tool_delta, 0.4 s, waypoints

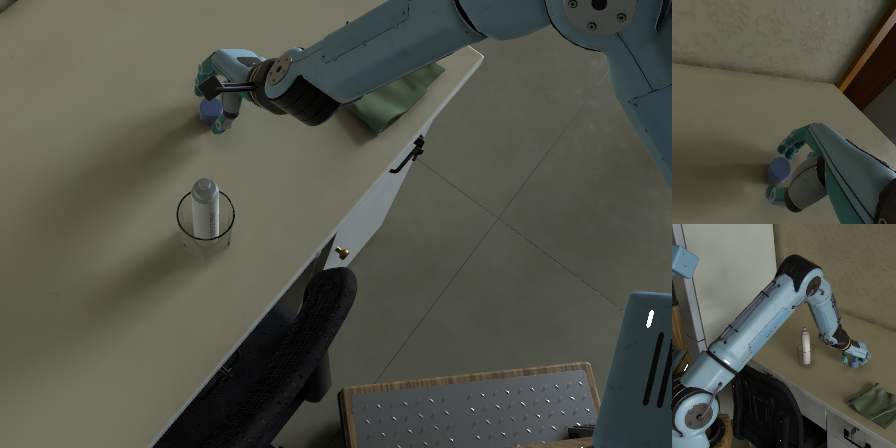R -42 972 595, -31 94 -11, -33 0 94, 47, tips 15 16 125, 23 78 126, 6 77 125, -10 41 66, -21 39 60. Camera 1750, 13 91 40, 99 -14 0

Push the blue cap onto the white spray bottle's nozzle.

R497500506500500500493t500507499i500496500m500496499r500500499l500500498
